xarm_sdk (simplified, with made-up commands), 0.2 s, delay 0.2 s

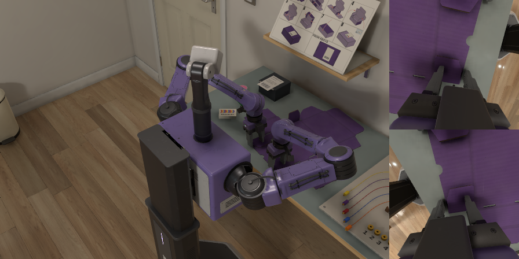R 393 -33 800, 3 10 -99, 99 -13 1, 50. L 415 125 800, 1 -11 -99, -99 12 -2, 50. Base. Camera -569 -929 2125, 40 64 -65, 82 -57 -6
right.set_servo_cartesian([393.2, -33.3, 800.4, 179.3, -6.1, 82.4])
right.set_gripper_position(455)
left.set_servo_cartesian([414.8, 125.3, 800.3, -178.8, -6.1, -97.2])
left.set_gripper_position(450)
base.move(0.0, 0.0, 0.0)

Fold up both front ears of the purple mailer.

right.set_servo_cartesian([390.8, -62.4, 869.2, 180.0, -3.0, 82.3])
left.set_servo_cartesian([426.1, 140.8, 865.0, -179.8, -4.4, -97.1])
base.move(0.1, 0.0, 0.0)
